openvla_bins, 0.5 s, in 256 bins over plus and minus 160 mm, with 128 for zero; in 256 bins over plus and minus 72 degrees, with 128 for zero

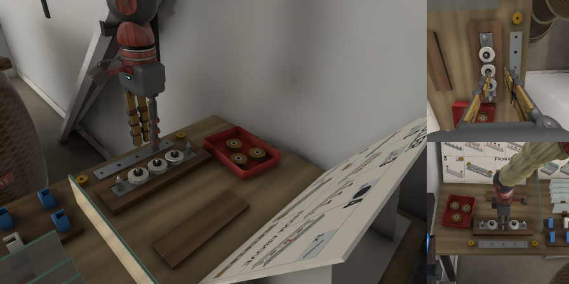R -147 -6 591, -4 83 56, -71 -42 57, 35. Camera 418, 5 -83 -56

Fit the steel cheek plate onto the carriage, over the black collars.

97 134 167 128 128 128 94
